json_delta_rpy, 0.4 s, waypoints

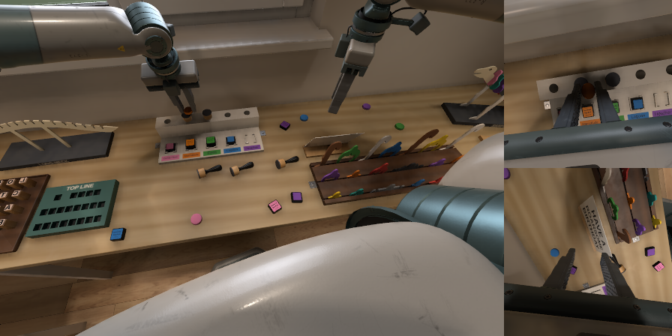R 447 -399 190, 0 -1 -100, -74 67 0, 50. L 652 -5 123, 28 -6 -96, -22 -97 0, 27. Base. Camera 120 -26 548, 49 -19 -85, -35 -94 0

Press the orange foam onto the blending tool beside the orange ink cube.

{"right": {"position": {"x": -0.3, "y": -0.2, "z": 0.1}}, "left": {"position": {"x": 16.3, "y": 13.8, "z": -3.0}, "rotation": {"roll": -0.3, "pitch": -0.6, "yaw": 1.1}, "grip": 0.20}}
